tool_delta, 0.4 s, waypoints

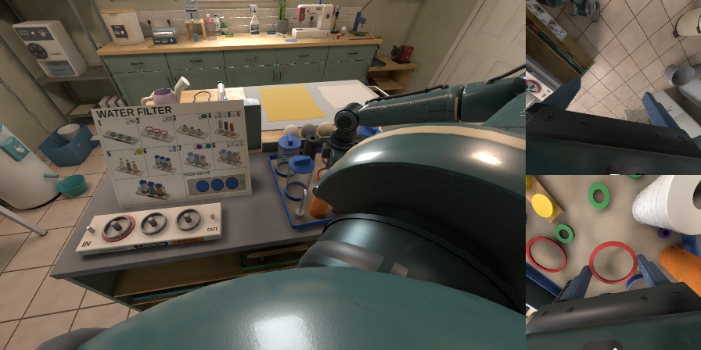R 223 465 457, 0 100 0, -18 0 -98, 81. L -509 197 -164, 0 100 0, -71 0 -71, 110. Base. Head -45 46. Camera 1404, 0 72 70, 100 0 0

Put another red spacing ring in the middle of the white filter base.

R491505401500500500495 L500500500 E500500
